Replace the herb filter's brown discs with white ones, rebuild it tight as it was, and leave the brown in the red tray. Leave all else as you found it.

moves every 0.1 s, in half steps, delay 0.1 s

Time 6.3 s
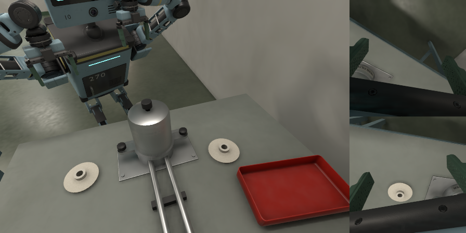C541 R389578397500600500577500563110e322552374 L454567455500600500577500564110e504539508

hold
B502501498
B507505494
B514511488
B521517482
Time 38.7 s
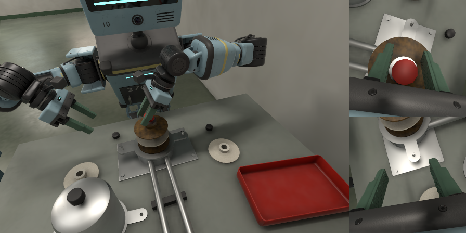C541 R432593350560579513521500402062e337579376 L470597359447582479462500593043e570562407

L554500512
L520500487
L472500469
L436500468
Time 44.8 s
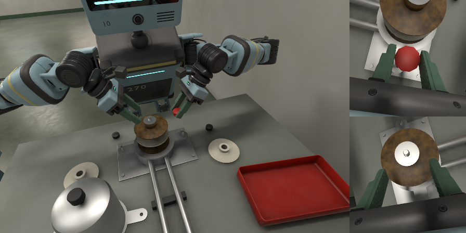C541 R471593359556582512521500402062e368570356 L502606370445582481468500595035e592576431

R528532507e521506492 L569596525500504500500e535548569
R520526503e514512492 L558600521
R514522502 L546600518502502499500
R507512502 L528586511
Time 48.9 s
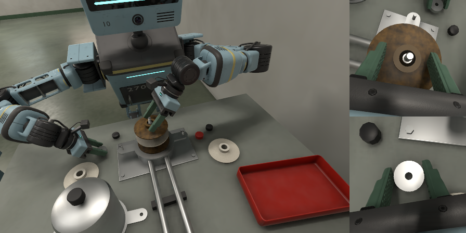C541 R423640360546582535560500420043e332593381 L474604359441577476463500593062e574570409

hold
hold
R500500500
hold
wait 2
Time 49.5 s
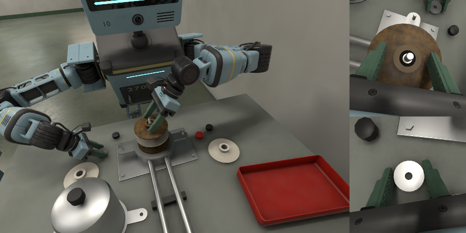C541 R423641360546582535560500420043e332593381 L474604359441577476463500593062e574570409

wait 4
R500500500500500500519 L500500500500500500460
L500500500500500500460
L500500500500500500460
L500500500500500500461
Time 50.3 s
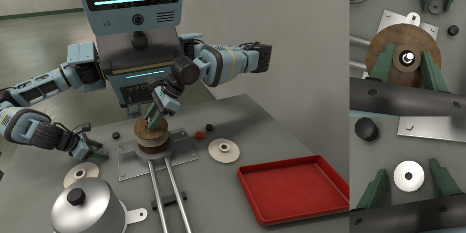C541 R423641360546582535560500420062e332593381 L474604359441577476463500593039e574570409

R500498500 L500498500
R500480500 L501478502
R502456499 L500454500
R507430492500510497500 L500436500
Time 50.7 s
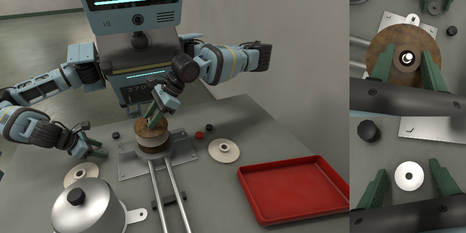C541 R423636360546582535560500420062e332592380 L474599359441577476463500593039e574568409

R515412484500520497500 L501432502
R523394478500528497500 L510446497498496501500
R528380474502534496500 L524468492498494501500
R528380471504538495500e515462484 L554488482500488500500
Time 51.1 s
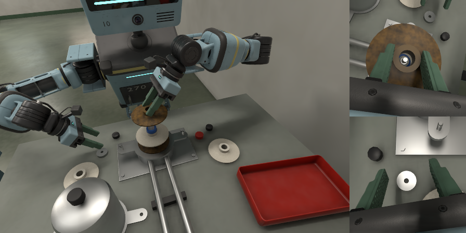C541 R427613356554581525543499410062e333587379 L476588358441577474461500592039e574564411

R528386471502536496500 L581500471500484500500
R522410479502528496500 L604512465500478500500
R515440486502520499500 L617520462500476500500e550520553
R507472492502510499500 L618520461500476500500e544518552
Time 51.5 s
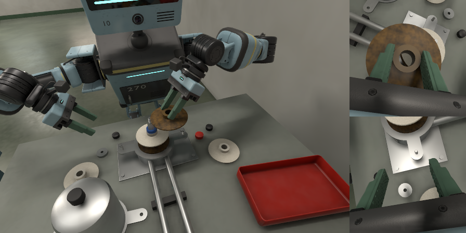C541 R432594351560579513522500402062e337581376 L498590351445577466447500585039e583567420

R503492498 L618522461500474500500e536522545
L618526461500474500500e532522543
L618526461500474500500
R500500500 L618526461500476500500
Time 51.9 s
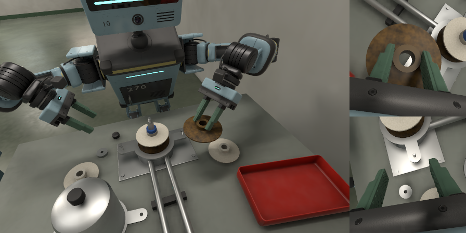C541 R433593351560579513521500402062e337580375 L524595343453576456432500573039e591572430

L617528462500476500500
L618530461500474500500
L618530461499474498500
L617530462499476498500e508510511
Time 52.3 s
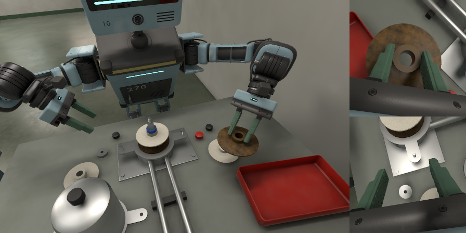C541 R432593351560579513521500402062e337580375 L550602334462576448419500559039e594577435

L617532462500476500500e504506505
L615532463500474500500
L617536462500474500500
L617536462500476500500
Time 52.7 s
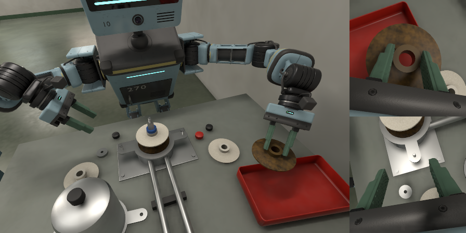C541 R432593351560579513521500402062e337581375 L576609326472577442410499543039e594579435

L614538465499476498500
L609540465499476498500
L599540468500478500500
L572536476500484500500
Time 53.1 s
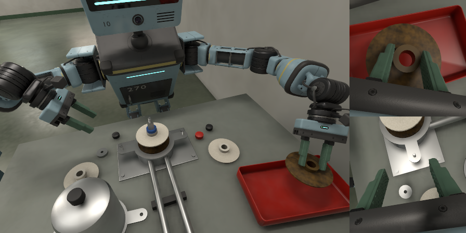C541 R432593351560579513521500402062e337581375 L600618319482577438404499527039e591583428

L544530485499490498500
L518518491
L505504496500498500500
hold
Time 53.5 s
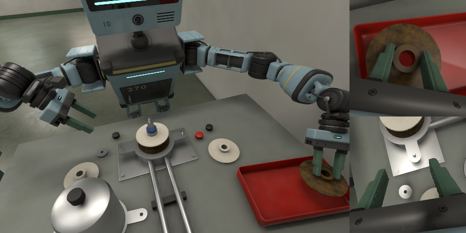C541 R432593351560579513521500402062e337581375 L606622317485577437403500522039e589585425

hold
L498522501
L497544502
L496560505
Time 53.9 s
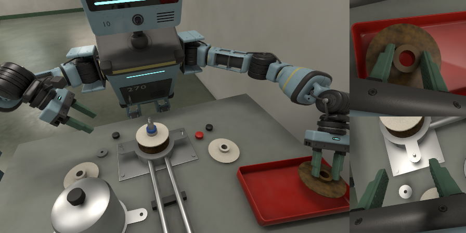C541 R432593351560579513521500402062e337581375 L606627318486577438403500522039e589587425

L495558504
L497546502
L498526501
L498512501
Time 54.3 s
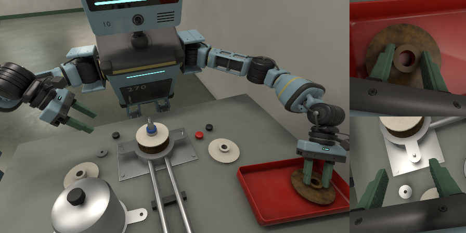C541 R432593351560579513521500402062e337581375 L605637318485577438403500522039e590592426

hold
hold
L501502502500500500523
L501500502
hold
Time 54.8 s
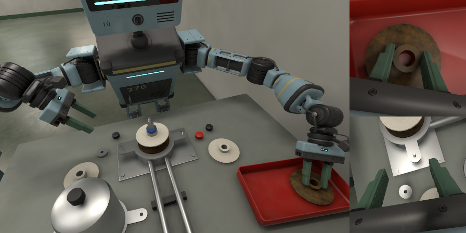C541 R432593351560579513521500402062e337581375 L605637318486577437403500522047e590592427

L499494498
L499480498
L497464500
L489462506500502500500e506474508
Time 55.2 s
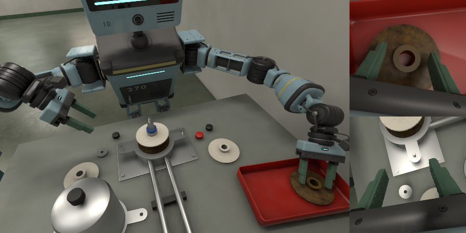C541 R432593351560579513521500402062e337581375 L605634318486577437403500522062e590590427

L473466510500506500500
L444466519500512500500
L414466529500520500500
L398466537500524500500
